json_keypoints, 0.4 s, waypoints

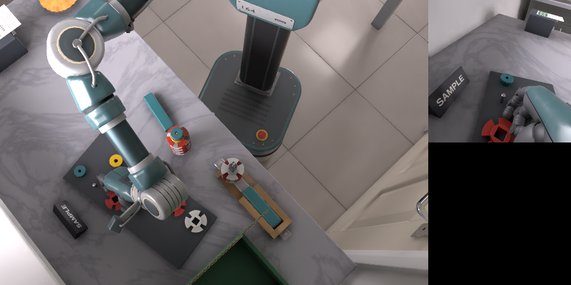R 604 -149 11, 38 -17 -91, -40 -92 0, 29, tips 16 16 108, 16 76 108, 6 44 73, -10 40 65, -21 39 59. Camera 609 119 981, -23 -11 -97, -40 92 -1
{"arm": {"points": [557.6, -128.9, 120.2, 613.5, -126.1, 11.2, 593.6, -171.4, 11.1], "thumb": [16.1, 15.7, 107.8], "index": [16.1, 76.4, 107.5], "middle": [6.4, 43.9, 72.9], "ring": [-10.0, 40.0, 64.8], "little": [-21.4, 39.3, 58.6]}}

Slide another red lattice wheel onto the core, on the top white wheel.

{"arm": {"points": [554.5, -123.2, 154.1, 607.3, -127.2, 45.1, 593.5, -158.8, 45.0], "thumb": [16.3, 22.8, 106.4], "index": [17.1, 70.6, 105.7], "middle": [6.4, 43.9, 68.6], "ring": [-9.9, 39.9, 60.5], "little": [-20.9, 39.3, 54.5]}}
